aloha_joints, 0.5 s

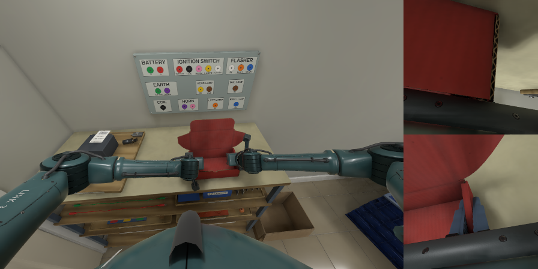R joints 68 47 -103 108 16 -59 90, 525 -191 38, 70 1 -71, 1 -100 1, 9. L joints 66 16 -101 94 18 -76 96, 521 19 29, 70 2 -71, -1 100 1, 9. Torso joints 478. Base. Camera 112 -7 554, 75 -6 -66, -7 -100 0
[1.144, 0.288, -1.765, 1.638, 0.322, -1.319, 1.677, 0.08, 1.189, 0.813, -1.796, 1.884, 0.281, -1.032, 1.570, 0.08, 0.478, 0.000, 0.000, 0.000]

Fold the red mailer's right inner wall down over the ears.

[1.136, 0.284, -1.778, 1.620, 0.302, -1.311, 1.680, 0.07, 1.168, 0.799, -1.796, 1.861, 0.262, -1.025, 1.578, 0.07, 0.478, 0.000, 0.000, 0.000]
